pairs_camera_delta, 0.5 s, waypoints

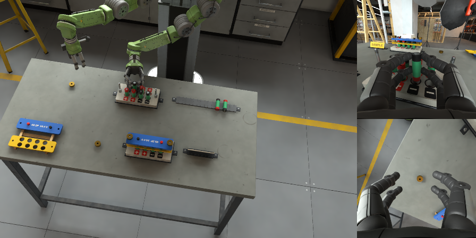R -524 -300 1800, -6 53 84, 50 75 -44, 68, tips 18 -42 146, 18 42 147, -18 42 147, -18 -42 147. L -230 -182 1835, 7 84 -53, -99 2 -10, 15, tips 18 16 146, 18 -16 146, -18 -15 146, -18 16 146. Base. Camera 1548, 6 -53 -84

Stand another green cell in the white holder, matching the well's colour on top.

R: position x=+0 y=+0 z=+0 grip=-1 thumb thumb_x=+0 thumb_y=+0 thumb_z=-1 index index_x=+0 index_y=+0 index_z=+0 middle middle_x=+0 middle_y=+0 middle_z=+0 ring ring_x=+0 ring_y=+0 ring_z=+0 | L: position x=+0 y=+3 z=+3 rotation rx=+0.2 ry=+0.4 rz=-0.2 grip=-15 thumb thumb_x=+0 thumb_y=-13 thumb_z=-5 index index_x=+0 index_y=+18 index_z=-8 middle middle_x=+0 middle_y=+18 middle_z=-8 ring ring_x=+0 ring_y=-20 ring_z=-8 | base forward=+0 left=+0 turn_left=+0.0
